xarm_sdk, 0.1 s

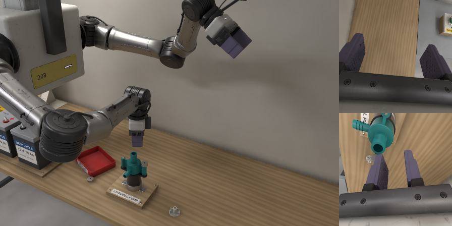R 402 43 215, 0 0 -100, -49 87 0, 30. L 699 129 593, 82 0 -57, 0 -100 0, 94. Base. Camera 865 -691 808, -37 80 -48, 89 44 5
right.set_servo_cartesian([402.3, 42.6, 215.2, 180.0, 0.1, -150.5])
right.set_gripper_position(271)
left.set_servo_cartesian([699.0, 129.3, 593.1, 179.8, -55.1, 0.1])
left.set_gripper_position(850)
base.move(0.0, 0.0, 0.0)

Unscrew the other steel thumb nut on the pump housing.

right.set_servo_cartesian([421.5, 31.0, 219.2, 180.0, 0.1, -178.0])
left.set_servo_cartesian([699.0, 129.4, 593.1, 179.9, -55.1, 0.1])
base.move(-0.1, 0.0, 0.0)
